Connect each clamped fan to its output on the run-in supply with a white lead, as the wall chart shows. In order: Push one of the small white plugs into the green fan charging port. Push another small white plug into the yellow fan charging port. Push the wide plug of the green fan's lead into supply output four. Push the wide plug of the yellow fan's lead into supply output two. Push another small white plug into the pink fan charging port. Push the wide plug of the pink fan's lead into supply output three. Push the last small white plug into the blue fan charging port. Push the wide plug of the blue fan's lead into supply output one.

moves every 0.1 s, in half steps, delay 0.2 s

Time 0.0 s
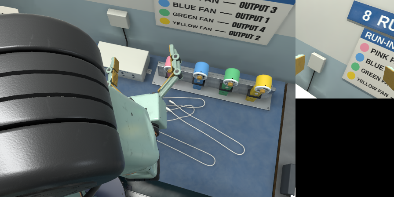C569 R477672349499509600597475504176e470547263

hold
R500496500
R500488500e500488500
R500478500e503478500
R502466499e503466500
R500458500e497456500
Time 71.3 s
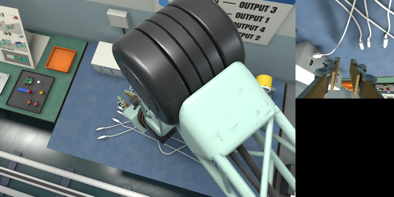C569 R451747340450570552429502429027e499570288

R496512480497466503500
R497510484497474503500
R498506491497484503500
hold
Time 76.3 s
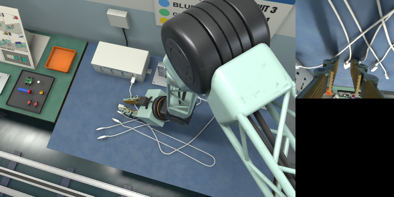C569 R450760336434569528461500408032e512583301

R503466497
hold
hold
hold
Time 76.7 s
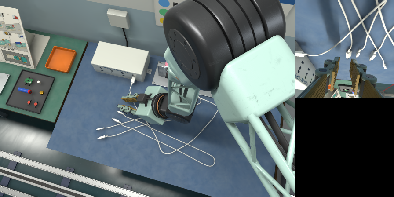C569 R450751335434569528461500408027e513575299

hold
hold
hold
hold
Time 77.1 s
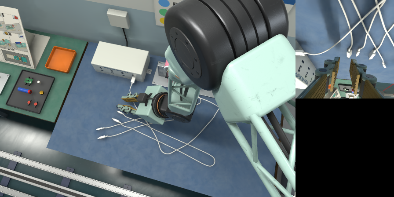C569 R450750335434569528461500408027e514574299

hold
hold
hold
hold
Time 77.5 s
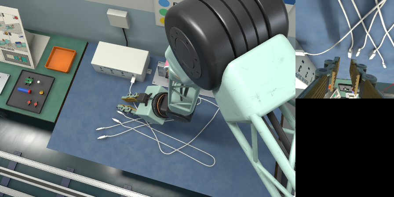C569 R450750335434569528461500408027e514574299

hold
hold
hold
hold
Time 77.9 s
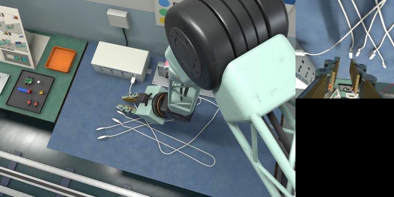C569 R450750335434569528461500408027e514574299

R486506489500490500489
R472512479500482500500
R467518475500480500500
R472518479500482500500
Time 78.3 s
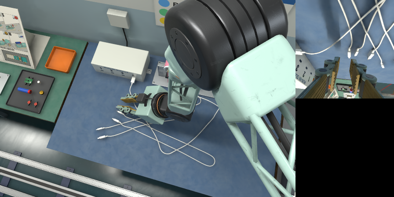C569 R448751334433569525465500406027e514575299

R483522488
R493524495
R500516497498498501500
hold
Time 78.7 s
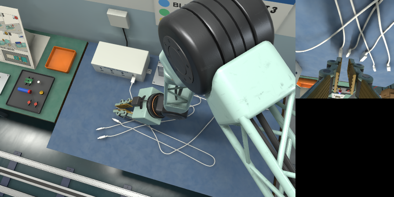C569 R443755331431570519474500403016e511579299

R500504500
hold
R500504500
R502502506
R504500512
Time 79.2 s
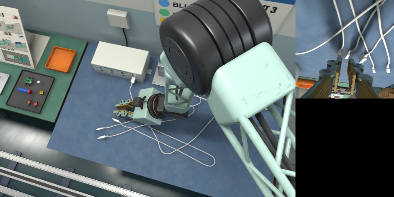C569 R444756330430569518475500403016e512581300

R505500516
R505502516
R505506516
R504510515
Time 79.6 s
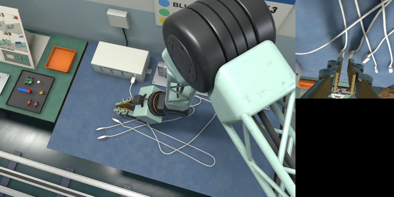C569 R444756333430569518475500403015e513581301

R503510513
R503510510500500500511
R512504508
R521498506
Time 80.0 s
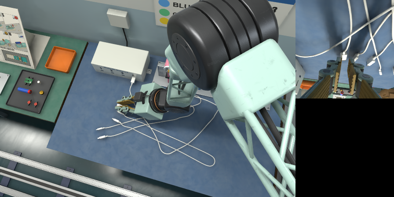C569 R445758336430569518475500403016e514582302

R518502503
R506508501500502500488
R499510498
R500508500
